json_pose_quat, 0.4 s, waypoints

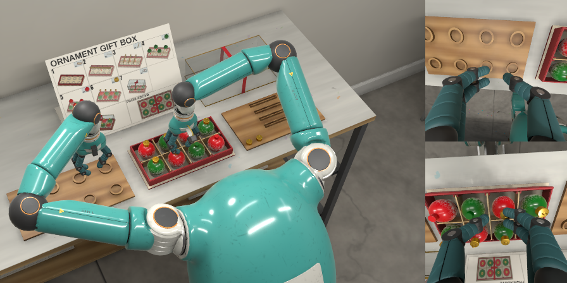R 412 17 95, 0 2 -100, 0 100 2, 23, tips 0 -21 145, 12 20 146, -12 20 147. L 430 301 132, 1 4 -100, 0 -100 -4, 23, tips 0 21 145, 12 -19 146, -12 -19 147. Base. Camera -585 524 1543, 53 -33 -79, -47 -88 5
{"right": {"position": [0.412, 0.017, 0.095], "rotation": [0.002, 0.000, 1.000, 0.011], "gripper": 0.023, "thumb": [0.000, -0.021, 0.145], "index": [0.012, 0.020, 0.146], "middle": [-0.012, 0.020, 0.147]}, "left": {"position": [0.430, 0.301, 0.132], "rotation": [0.019, -1.000, 0.000, -0.003], "gripper": 0.023, "thumb": [0.000, 0.021, 0.145], "index": [0.012, -0.019, 0.146], "middle": [-0.012, -0.019, 0.147]}, "base": [0.000, 0.000, 0.000]}

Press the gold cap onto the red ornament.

{"right": {"position": [0.412, 0.017, 0.088], "middle": [-0.012, 0.020, 0.146]}, "left": {"position": [0.430, 0.300, 0.132]}}
